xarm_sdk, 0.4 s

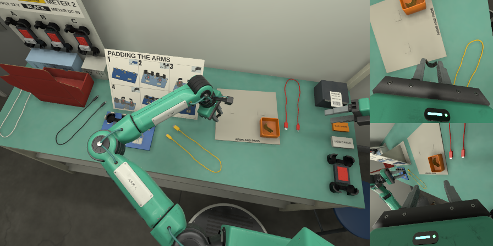R 598 -189 226, 0 71 -70, 0 -70 -71, 59. L 560 225 141, 0 -41 -91, -94 32 -14, 28. Base. Camera 145 271 996, 38 9 -92, 20 -98 -1
right.set_servo_cartesian([598.1, -189.3, 225.7, -134.6, -0.1, -0.3])
right.set_gripper_position(459)
left.set_servo_cartesian([559.8, 225.1, 140.8, -171.3, -22.7, -112.2])
left.set_gripper_position(218)
base.move(0.0, 0.0, 0.0)

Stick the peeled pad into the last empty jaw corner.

right.set_servo_cartesian([598.2, -189.5, 225.7, -134.6, -0.1, -0.3])
left.set_servo_cartesian([548.7, 326.6, 135.2, -172.5, -15.8, -117.9])
left.set_gripper_position(204)
